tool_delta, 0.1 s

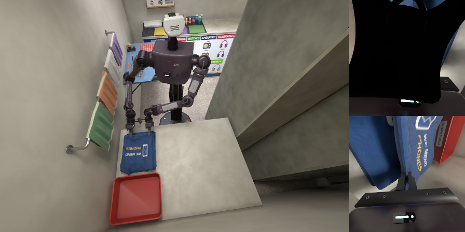R -417 1086 451, -10 73 -67, 9 -67 -74, 7. L -251 1086 470, -3 74 -67, -8 67 74, 8. Base. Camera 1212, -1 85 52, 100 2 0

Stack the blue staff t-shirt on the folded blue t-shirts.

R500498499500500500498 L500502500500500500496 B500500500
